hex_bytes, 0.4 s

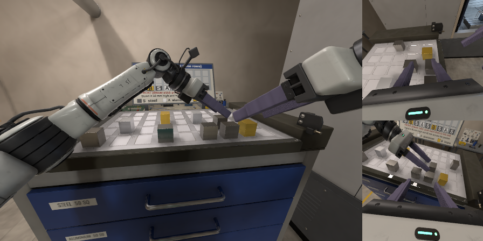R 174 80 282, -27 57 77, 94 0 33, 80. L 141 110 426, 79 57 21, 26 0 -97, 60. Base. Head 2 19. Camera 448, 0 32 95, 100 0 0

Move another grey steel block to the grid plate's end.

9096BABFD68D7D69088D06274BD4EEAA07F463A877800800800800800
